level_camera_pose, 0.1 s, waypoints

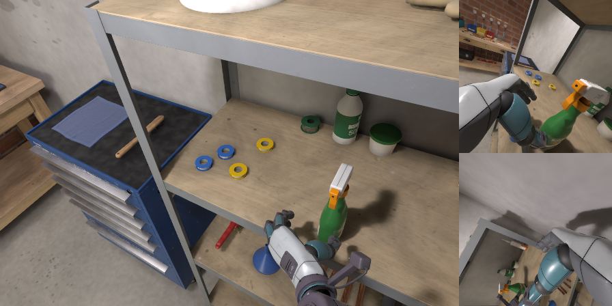R 244 422 -101, -22 13 97, 93 33 16, 119, tips 21 -14 152, 30 130 154, 6 130 155. L 110 622 366, 47 57 67, 82 0 -57, 83, tips 22 -8 153, 30 -111 154, 6 -111 154. Camera 717, -7 71 70, 100 10 0
R561606225478513597593533516119t500500500i500500500m500500500 L528655341547557567582500443083t500500500i500500500m500500500

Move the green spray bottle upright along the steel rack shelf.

R561605225 L535662345548557567582499442076t500496500i500504500m500504500
